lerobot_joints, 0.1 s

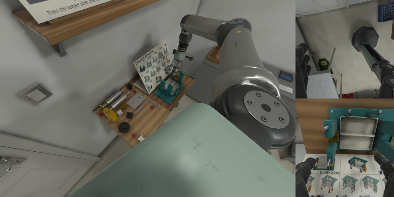R joints 95 63 -113 55 -76 13 -27, 522 -625 200, 0 1 -100, -35 94 0, 112, tips 0 -66 145, 23 103 129, 0 63 147, -23 102 129. L joints 21 147 -8 115 -83 57 -166, 294 468 578, 0 -2 -100, 0 -100 2, 126, tips 0 76 145, 23 -74 147, 0 -74 147, -23 -74 147. Torso joints 932. Base. Head -36 56. Camera 111 -43 766, 45 -32 -83, -59 -81 0
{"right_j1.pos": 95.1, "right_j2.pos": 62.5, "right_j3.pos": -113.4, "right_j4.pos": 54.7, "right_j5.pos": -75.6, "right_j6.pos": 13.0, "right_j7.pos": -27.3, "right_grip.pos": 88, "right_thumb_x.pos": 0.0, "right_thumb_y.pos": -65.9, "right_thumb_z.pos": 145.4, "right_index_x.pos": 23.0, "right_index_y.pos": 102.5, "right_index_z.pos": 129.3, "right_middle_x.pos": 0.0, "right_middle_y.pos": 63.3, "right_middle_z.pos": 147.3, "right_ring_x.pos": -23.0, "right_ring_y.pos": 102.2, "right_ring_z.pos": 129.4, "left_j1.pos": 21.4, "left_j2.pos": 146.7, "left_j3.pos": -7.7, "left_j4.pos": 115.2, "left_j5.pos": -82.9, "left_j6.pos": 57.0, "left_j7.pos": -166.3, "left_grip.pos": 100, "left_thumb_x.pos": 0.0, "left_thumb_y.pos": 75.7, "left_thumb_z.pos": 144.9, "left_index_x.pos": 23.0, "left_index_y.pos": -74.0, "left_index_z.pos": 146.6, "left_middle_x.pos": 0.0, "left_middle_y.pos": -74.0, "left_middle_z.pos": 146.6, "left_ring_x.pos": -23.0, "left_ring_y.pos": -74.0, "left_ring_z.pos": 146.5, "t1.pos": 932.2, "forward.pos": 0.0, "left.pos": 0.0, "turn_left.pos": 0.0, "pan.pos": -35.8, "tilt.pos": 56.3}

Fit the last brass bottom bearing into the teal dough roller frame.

{"right_j1.pos": 96.5, "right_j2.pos": 64.1, "right_j3.pos": -111.9, "right_j4.pos": 67.0, "right_j5.pos": -76.1, "right_j6.pos": 9.1, "right_j7.pos": -30.2, "right_grip.pos": 76, "right_thumb_x.pos": 0.0, "right_thumb_y.pos": -57.9, "right_thumb_z.pos": 144.4, "right_index_x.pos": 23.0, "right_index_y.pos": 102.5, "right_index_z.pos": 129.5, "right_middle_x.pos": 0.0, "right_middle_y.pos": 53.3, "right_middle_z.pos": 146.3, "right_ring_x.pos": -23.0, "right_ring_y.pos": 102.5, "right_ring_z.pos": 129.1, "left_j1.pos": 21.1, "left_j2.pos": 146.7, "left_j3.pos": -7.6, "left_j4.pos": 115.0, "left_j5.pos": -82.8, "left_j6.pos": 56.9, "left_j7.pos": -166.3, "left_grip.pos": 100, "left_thumb_x.pos": 0.0, "left_thumb_y.pos": 75.7, "left_thumb_z.pos": 144.9, "left_index_x.pos": 23.0, "left_index_y.pos": -74.0, "left_index_z.pos": 146.6, "left_middle_x.pos": 0.0, "left_middle_y.pos": -74.0, "left_middle_z.pos": 146.6, "left_ring_x.pos": -23.0, "left_ring_y.pos": -74.0, "left_ring_z.pos": 146.5, "t1.pos": 932.2, "forward.pos": 0.0, "left.pos": 0.1, "turn_left.pos": 0.0, "pan.pos": -35.7, "tilt.pos": 56.2}
